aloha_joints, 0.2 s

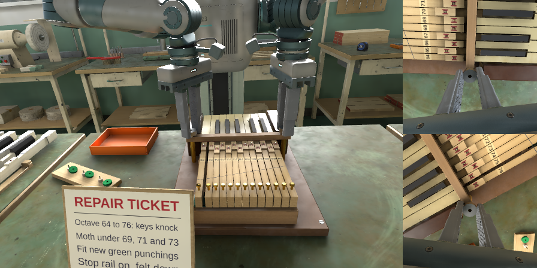R joints 102 24 -101 97 -80 82 -160, 610 -75 94, 0 0 -100, 78 -63 0, 26. L joints 128 18 -144 100 -52 51 151, 612 153 93, 0 0 -100, -99 -16 0, 26. Torso joints 640. Camera 1178 0 372, -89 -8 -45, -6 100 -7
[2.231, 0.307, -2.513, 1.752, -0.912, 0.888, 2.627, 0.20, 1.778, 0.414, -1.767, 1.694, -1.401, 1.438, -2.785, 0.20, 0.640]

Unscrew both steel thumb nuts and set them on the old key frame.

[2.231, 0.306, -2.514, 1.750, -0.909, 0.889, 2.631, 0.00, 1.777, 0.415, -1.767, 1.693, -1.400, 1.438, -2.787, 0.00, 0.640]
